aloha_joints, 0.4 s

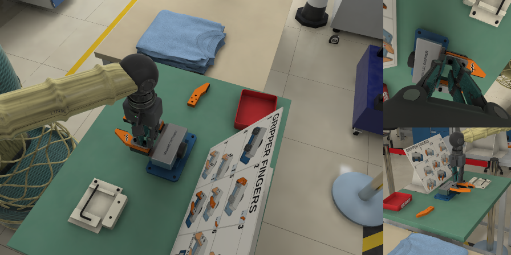R joints 120 23 67 88 -61 -82 -35, 784 -9 100, -1 0 -100, -100 -4 1, 16. Torso joints 456. Camera 1060 -401 787, -21 55 -81, 92 38 2
[2.097, 0.401, 1.162, 1.545, -1.073, -1.424, -0.606, 0.15, 0.456]

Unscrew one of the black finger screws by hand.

[2.169, 0.361, 1.040, 1.521, -0.989, -1.355, 0.219, 0.15, 0.455]
